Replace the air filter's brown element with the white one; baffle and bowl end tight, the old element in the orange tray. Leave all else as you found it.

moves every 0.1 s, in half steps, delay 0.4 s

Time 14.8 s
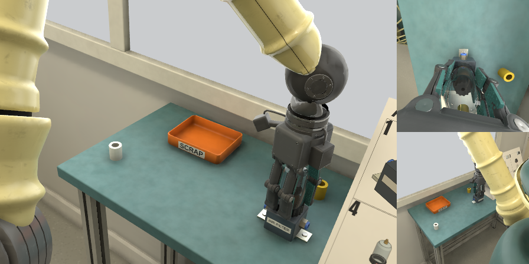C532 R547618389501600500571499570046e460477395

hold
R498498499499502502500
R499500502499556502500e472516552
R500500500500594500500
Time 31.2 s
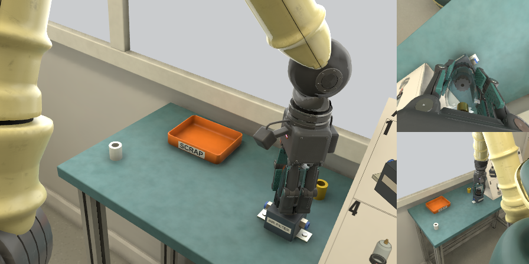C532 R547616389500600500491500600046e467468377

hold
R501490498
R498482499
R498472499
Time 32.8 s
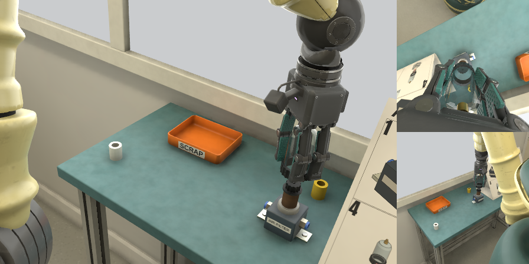C532 R547599389500600500478500597046e453466376

R505520583
R506540581e520530552
R503560574e532532553
R503574568e542534550
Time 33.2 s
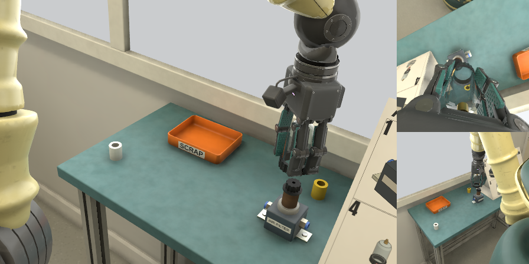C532 R547600395500600499478501597046e454467379

R504580557e544536548
R502578544e544536542
R501568532e541530531
R501548517e530518517
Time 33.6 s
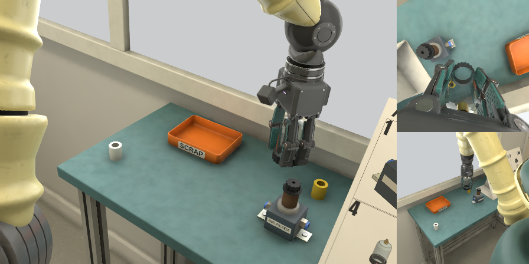C532 R548610412500600499478501597046e458474390

R499530504e521510508
R499516498e512504501
R499510498e508502500
Re506502502
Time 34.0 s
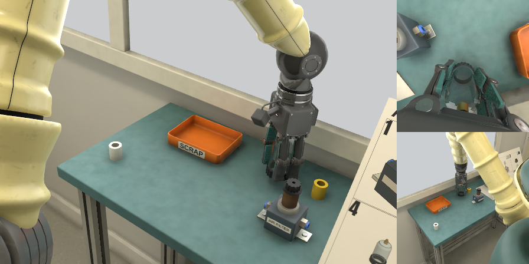C532 R549626421500600499478501597046e466482400

R500502500
hold
hold
R500502500500500500514
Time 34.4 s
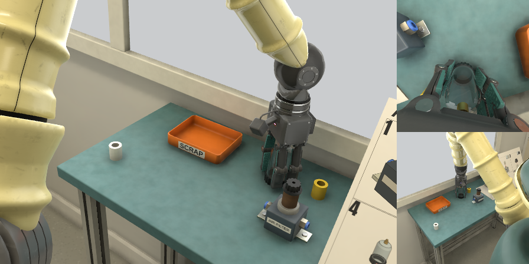C532 R549630421500600500478500597046e470484401

hold
hold
hold
R498492499500524500500
R498480499500568500500
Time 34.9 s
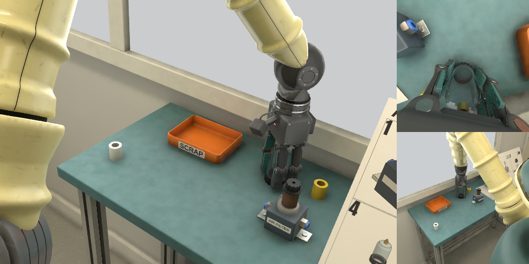C532 R549630421500600500478500597047e470483401

R498468499500600500500e423538557
R499456502500608500500
R500442500500610500500
R501428498500610500500
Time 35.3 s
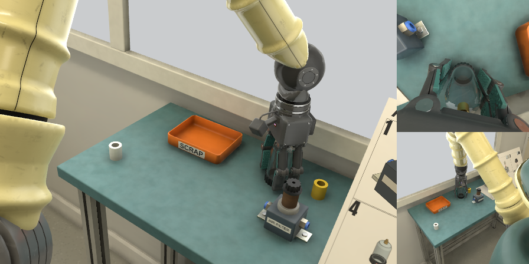C532 R549630421500600500485500599060e469484403

R500422500498608499500e423544542
R500424500498608499500e434548541
R498438491500610500482e448546535
R496454470500610500500e464544531
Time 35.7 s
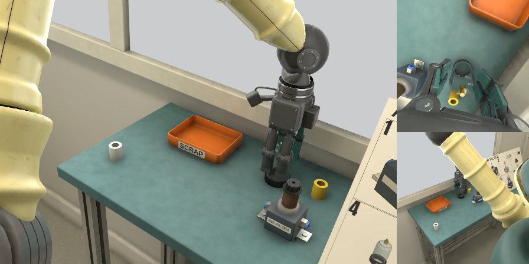C532 R549620421500600500560500580060e452492413

R497472447499610502500e478542531
R497488432500608500500e491542531
R496498422498608499500e497544530
R494500419498610501500e506544531
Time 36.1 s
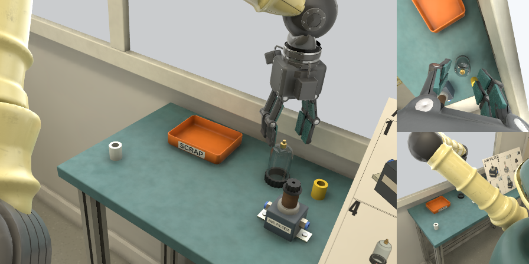C532 R549604421500600500599500510054e437501421

R496500422499610502500e516544532
R498502422498610499500e518548532
R496504436498590499500e517542528
R494508457498556499500e515530519
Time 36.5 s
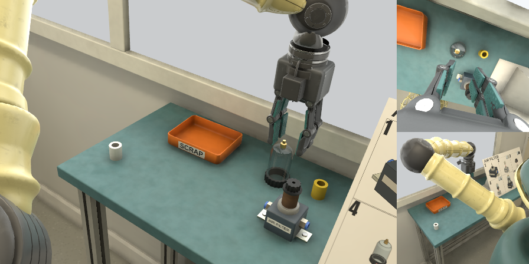C532 R548600407500600500574500433042e433511428

R498508477498528499500
R499506489
hold
hold
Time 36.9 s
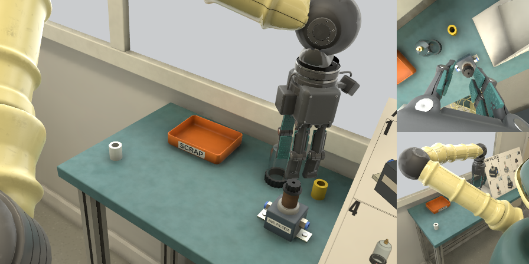C532 R547601391500600501506501400042e437520434

hold
hold
R499512502
R499522502
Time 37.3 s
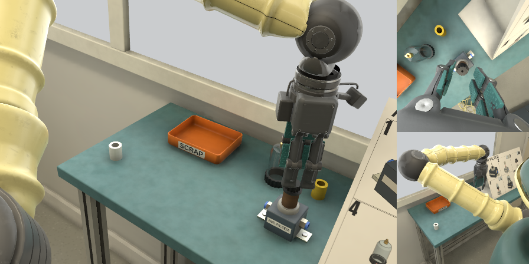C532 R547602388500600500493500400042e438522436

R499524502499500502500
R500520500
R500514500
R500510500
hold
